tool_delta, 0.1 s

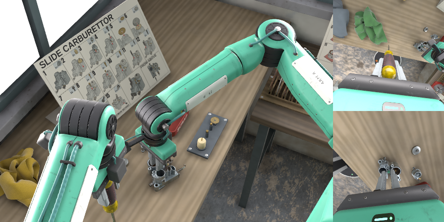R -35 973 642, 0 100 0, -68 0 73, 14. L -119 720 410, 5 100 -2, 41 0 91, 31. Base. Camera 1053, -1 76 65, 100 1 0

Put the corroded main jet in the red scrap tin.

R501500509500500499500 L500500500500500500469 B500500500
